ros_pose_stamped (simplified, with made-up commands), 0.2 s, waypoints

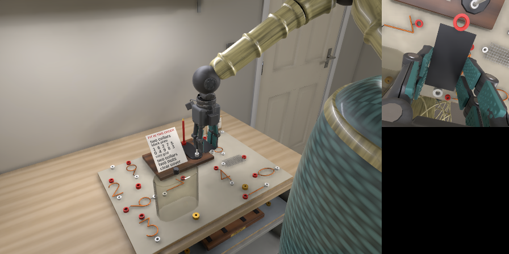R 583 100 166, 0 0 -100, 19 -98 0, 46. Base. Camera -105 398 648, 82 -29 -49, -34 -94 -2
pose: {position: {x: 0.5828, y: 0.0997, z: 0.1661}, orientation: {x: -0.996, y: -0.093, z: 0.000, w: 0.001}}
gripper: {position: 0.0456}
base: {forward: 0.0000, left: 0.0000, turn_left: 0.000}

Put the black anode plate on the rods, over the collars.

pose: {position: {x: 0.6215, y: 0.1024, z: 0.2029}, orientation: {x: -0.996, y: -0.094, z: 0.000, w: 0.001}}
gripper: {position: 0.0417}
base: {forward: -0.0001, left: 0.0000, turn_left: 0.000}
